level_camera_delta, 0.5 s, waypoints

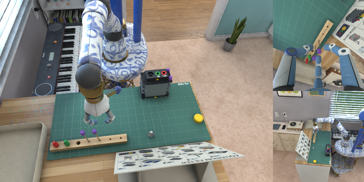R -127 668 357, 0 100 1, 13 1 -99, 34, tips 0 -25 146, 22 12 147, -21 12 146. Base. Camera 873, 2 81 59, 100 -2 0

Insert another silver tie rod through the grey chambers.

R475527477499501501501t500500500i500500500m500500500 B500500500
